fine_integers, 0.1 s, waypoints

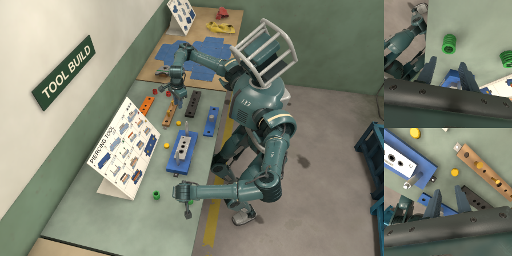R 381 -190 185, 1 1 -100, 34 -94 0, 29. L 464 280 78, -20 -41 -89, 91 -42 0, 47. Base. Camera 599 821 1122, -19 -65 -74, -96 29 -2
38072,-18997,18485,-30896,-5424,-157,2860,46436,27957,7836,23863,15247,-5829,4651,0,0,0

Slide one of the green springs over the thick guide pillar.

38875,-26571,17485,-30985,-5400,170,2860,46336,27944,7175,23443,15496,-5920,4651,2,21,2
